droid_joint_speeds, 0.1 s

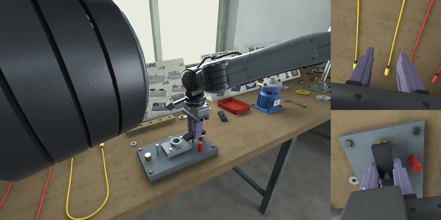R joints -23 12 -43 102 31 -75 103, 190 -86 68, 0 0 -100, -100 0 0, 26. L joints -27 -7 13 118 19 -91 -34, 251 330 155, 0 0 -100, 0 100 0, 40. Torso joints 683. Base. Camera -206 190 414, 82 -34 -46, -42 -91 -7

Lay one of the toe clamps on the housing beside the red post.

[-0.02, -0.05, 0.05, -0.08, -0.04, 0.08, -0.01, 1.00, 0.00, 0.00, -0.01, 0.00, 0.00, 0.00, 0.01, 0.58, 0.000, 0.000, 0.000, 0.00]
